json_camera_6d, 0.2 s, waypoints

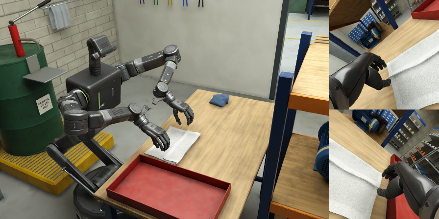R -13 180 1459, 26 89 37, 82 -1 -57, 40, tips 15 20 124, 21 74 125, 4 74 125, -12 75 122, -28 76 110. L 107 72 1634, 26 89 37, -83 1 56, 39, tips 15 -20 124, 21 -74 125, 4 -74 125, -13 -75 122, -28 -76 109. Base. Camera 953, -5 -87 -50
{"right": {"position": [-0.013, 0.180, 1.459], "rotation": [0.502, -0.451, 0.738, 0.825, -0.006, -0.566], "gripper": 0.040, "thumb": [0.015, 0.020, 0.124], "index": [0.021, 0.074, 0.125], "middle": [0.004, 0.074, 0.125], "ring": [-0.012, 0.075, 0.122], "little": [-0.028, 0.076, 0.110]}, "left": {"position": [0.107, 0.072, 1.634], "rotation": [-0.495, 0.454, -0.741, -0.828, 0.010, 0.560], "gripper": 0.039, "thumb": [0.015, -0.020, 0.124], "index": [0.021, -0.074, 0.125], "middle": [0.004, -0.074, 0.125], "ring": [-0.013, -0.075, 0.122], "little": [-0.028, -0.076, 0.109]}, "base": [0.000, 0.000, 0.000]}

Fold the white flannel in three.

{"right": {"position": [-0.039, 0.168, 1.474], "rotation": [0.501, -0.452, 0.738, 0.847, 0.081, -0.525], "gripper": 0.042, "thumb": [0.015, 0.018, 0.124], "index": [0.021, 0.075, 0.125], "middle": [0.004, 0.075, 0.125], "ring": [-0.012, 0.076, 0.122], "little": [-0.028, 0.078, 0.110]}, "left": {"position": [0.078, 0.062, 1.646], "rotation": [-0.495, 0.453, -0.742, -0.851, -0.079, 0.519], "gripper": 0.042, "thumb": [0.015, -0.018, 0.124], "index": [0.021, -0.075, 0.125], "middle": [0.004, -0.075, 0.125], "ring": [-0.013, -0.076, 0.122], "little": [-0.028, -0.078, 0.109]}, "base": [0.000, 0.000, 0.000]}
